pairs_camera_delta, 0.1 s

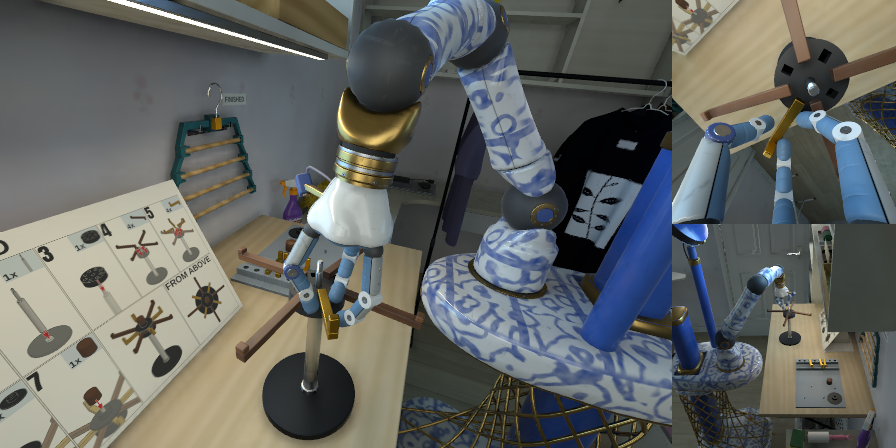R -6 92 360, -21 91 35, 96 13 25, 30, tips 0 -21 146, 23 12 148, -19 11 147. Base. Camera 1316, 9 -91 -41

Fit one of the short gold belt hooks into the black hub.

position x=+4 y=-23 z=-1 rotation rx=-1.7 ry=+4.0 rz=+2.9 grip=-1 thumb thumb_x=+0 thumb_y=+1 thumb_z=+0 index index_x=-1 index_y=-1 index_z=+0 middle middle_x=+0 middle_y=-1 middle_z=+0 | base forward=+0 left=+0 turn_left=+0.0
